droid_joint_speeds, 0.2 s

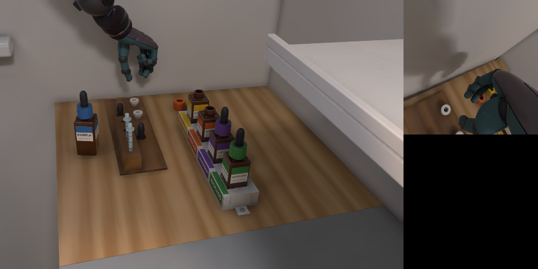R joints 5 46 -2 100 -8 -3 10, 620 -51 103, 0 -1 -100, 99 -13 0, 30, tips 15 25 124, 24 69 126, 6 69 125, -10 40 66, -21 39 60. Torso joints 791. Base. Camera -84 -709 534, 71 46 -53, 57 -82 7

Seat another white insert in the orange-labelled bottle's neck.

[0.15, 0.39, 0.21, -0.16, -0.19, -0.18, -0.15, 0.69, 0.000, 0.000, 0.000, 0.000, 0.000, 0.000, 0.000, 0.000, 0.000, 0.000, 0.000, 0.000, 0.000, 0.000, 0.000, 0.000, 0.000, 0.000, 0.00]
